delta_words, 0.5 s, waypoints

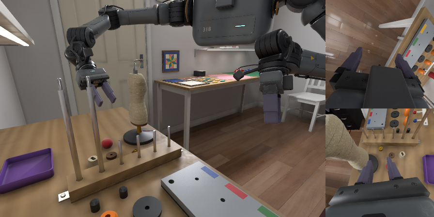R -192 142 543, 56 67 -48, -66 2 -75, 39. L 304 175 435, -3 93 -36, -62 -30 -73, 94. Base. Camera 297, 0 31 95, 100 2 0

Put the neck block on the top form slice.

R left 12 down 88 near 131 tipnear 1 ccw 6 tipleft 1 L right 0 tipaway 0 B500500500
